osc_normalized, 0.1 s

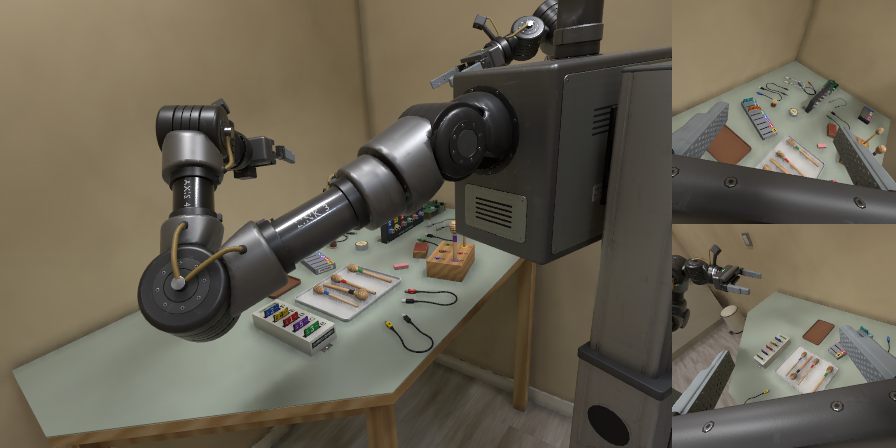R 394 -45 506, 33 88 -35, 93 -36 -4, 110. L 451 402 396, 72 -60 -35, -62 -78 6, 110. Base. Camera -372 644 543, 85 -40 -34, -46 -88 -11

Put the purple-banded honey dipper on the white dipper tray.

[0.000, 0.000, 0.000, 0.000, 0.000, 0.000, -1.00, 0.001, -0.117, -0.055, 0.035, 0.010, -0.036, -0.71, 0.000, 0.000, 0.001]
